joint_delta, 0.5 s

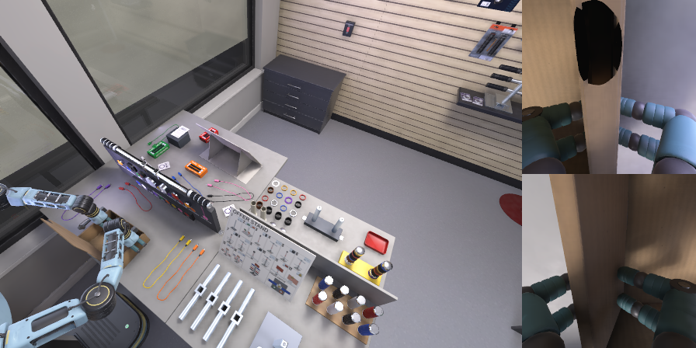R joints 65 28 -83 82 68 -83 -37, 500 -115 809, 0 -2 -100, -3 100 -2, 26, tips 18 -26 117, 19 16 117, -19 17 118, -19 -25 118. L joints 76 31 -102 84 79 -70 -32, 490 131 786, 0 -1 -100, -3 100 -1, 5, tips 19 9 107, 19 -13 106, -19 -12 106, -19 9 107. Torso joints 694. Base. Camera 482 -838 1930, 53 31 -79, 53 -85 3

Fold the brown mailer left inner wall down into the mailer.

R500488485483485494497474t500517483i500488481m500487480r500523477 L494496498491500505495497t500498499i500502499m500501500r500496498
